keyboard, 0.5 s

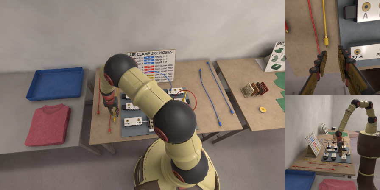R -208 976 416, 2 99 -14, 100 -2 2, 28. Base. Camera 1106, 0 86 51, 100 0 0

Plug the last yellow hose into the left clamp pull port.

> a17 f31 w2 q1
